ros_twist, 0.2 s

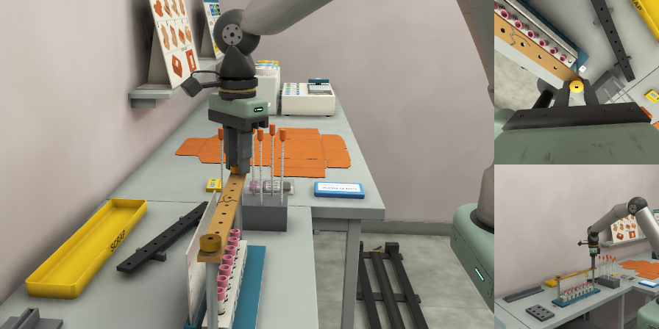R 549 48 176, 0 0 -100, 69 -72 0, 26. Camera 451 895 442, 9 -95 -30, -100 -9 0

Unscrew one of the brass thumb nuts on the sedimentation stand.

twist: {linear: {x: 0.000, y: 0.000, z: 0.000}, angular: {x: 0.00, y: 0.00, z: 1.43}}
gripper: {position: 0.022}
